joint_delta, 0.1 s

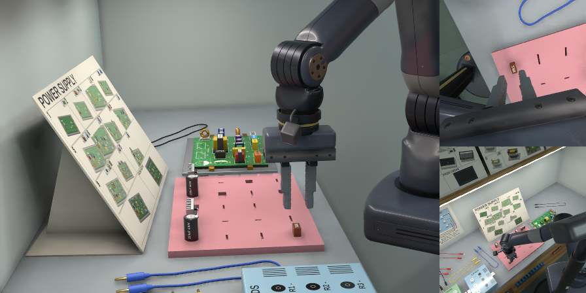R joints -73 30 88 0 62 -50, 186 424 72, 0 1 -100, 84 55 0, 25. Torso joints 455. Camera -205 1293 453, 50 -81 -29, -85 -52 -3

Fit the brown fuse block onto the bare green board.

R501505503501491498500
